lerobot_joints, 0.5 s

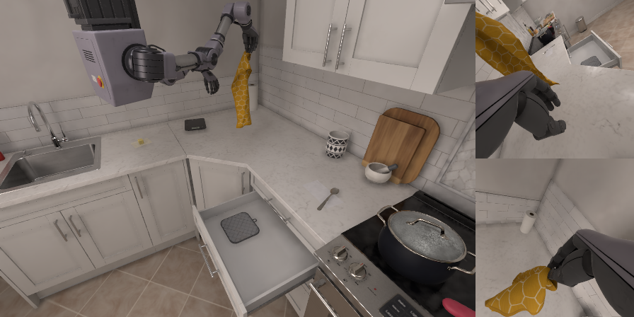R joints 80 -18 53 0 -96 1, 714 -52 881, -2 6 -100, 96 30 0, 0, tips 14 43 124, 21 54 126, 5 48 126, -11 47 122, -28 49 109. L joints 57 7 53 44 -110 -82, 635 234 605, 0 0 -100, 3 100 0, 27, tips 15 -26 125, 22 -67 125, 5 -68 125, -13 -68 122, -33 -69 109. Torso joints 796. Base. Camera -322 -1050 1052, 58 62 -53, 72 -69 -3
{"right_j1.pos": 80.0, "right_j2.pos": -18.2, "right_j3.pos": 53.0, "right_j4.pos": -0.1, "right_j5.pos": -96.4, "right_j6.pos": 0.9, "right_grip.pos": 0, "right_thumb_x.pos": 14.1, "right_thumb_y.pos": 43.4, "right_thumb_z.pos": 124.2, "right_index_x.pos": 21.0, "right_index_y.pos": 54.4, "right_index_z.pos": 126.3, "right_middle_x.pos": 5.0, "right_middle_y.pos": 48.0, "right_middle_z.pos": 125.9, "right_ring_x.pos": -10.7, "right_ring_y.pos": 46.6, "right_ring_z.pos": 121.5, "right_little_x.pos": -28.4, "right_little_y.pos": 48.6, "right_little_z.pos": 109.5, "left_j1.pos": 57.4, "left_j2.pos": 6.9, "left_j3.pos": 53.3, "left_j4.pos": 43.5, "left_j5.pos": -110.2, "left_j6.pos": -82.0, "left_grip.pos": 28, "left_thumb_x.pos": 15.0, "left_thumb_y.pos": -25.8, "left_thumb_z.pos": 124.5, "left_index_x.pos": 22.3, "left_index_y.pos": -67.2, "left_index_z.pos": 125.1, "left_middle_x.pos": 5.0, "left_middle_y.pos": -67.8, "left_middle_z.pos": 125.0, "left_ring_x.pos": -12.6, "left_ring_y.pos": -67.9, "left_ring_z.pos": 121.7, "left_little_x.pos": -32.6, "left_little_y.pos": -68.6, "left_little_z.pos": 109.3, "t1.pos": 796.0, "forward.pos": 0.0, "left.pos": 0.0, "turn_left.pos": 0.0}

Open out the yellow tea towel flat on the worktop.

{"right_j1.pos": 77.1, "right_j2.pos": -18.4, "right_j3.pos": 55.1, "right_j4.pos": -0.4, "right_j5.pos": -95.7, "right_j6.pos": -0.3, "right_grip.pos": 0, "right_thumb_x.pos": 17.3, "right_thumb_y.pos": 63.8, "right_thumb_z.pos": 115.3, "right_index_x.pos": 20.1, "right_index_y.pos": 40.1, "right_index_z.pos": 120.5, "right_middle_x.pos": 5.0, "right_middle_y.pos": 40.9, "right_middle_z.pos": 122.1, "right_ring_x.pos": -11.2, "right_ring_y.pos": 47.3, "right_ring_z.pos": 121.5, "right_little_x.pos": -28.4, "right_little_y.pos": 48.9, "right_little_z.pos": 109.4, "left_j1.pos": 57.4, "left_j2.pos": 6.9, "left_j3.pos": 53.3, "left_j4.pos": 43.6, "left_j5.pos": -110.2, "left_j6.pos": -82.0, "left_grip.pos": 28, "left_thumb_x.pos": 15.1, "left_thumb_y.pos": -25.6, "left_thumb_z.pos": 124.6, "left_index_x.pos": 22.4, "left_index_y.pos": -67.1, "left_index_z.pos": 125.2, "left_middle_x.pos": 5.0, "left_middle_y.pos": -67.7, "left_middle_z.pos": 125.0, "left_ring_x.pos": -12.7, "left_ring_y.pos": -67.9, "left_ring_z.pos": 121.8, "left_little_x.pos": -33.1, "left_little_y.pos": -69.1, "left_little_z.pos": 109.3, "t1.pos": 795.9, "forward.pos": 0.1, "left.pos": 0.1, "turn_left.pos": 0.0}
